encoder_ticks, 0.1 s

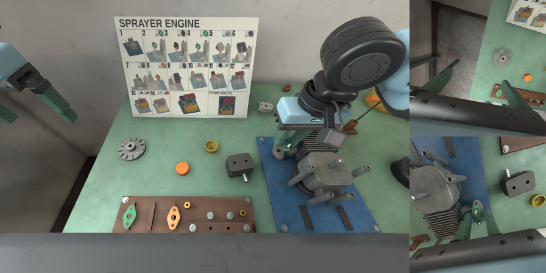R joints 133 50 -92 126 99 -91 -105, 419 -200 89, 2 0 -100, 0 100 0, 29. L joints 150 67 -94 120 -70 103 -125, 413 320 185, 0 0 -100, 0 -100 0, 110. Torso joints 328. Base. Head 0 54. Camera 212 0 399, 58 0 -81, 0 -100 0
3567,2621,1002,3476,3170,1011,855,29,3760,2807,975,3408,1257,3220,623,110,328,0,0,2048,2048,2668

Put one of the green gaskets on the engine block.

3535,2623,987,3484,3129,1032,860,26,3760,2808,975,3408,1257,3220,623,110,328,0,0,2048,2048,2668
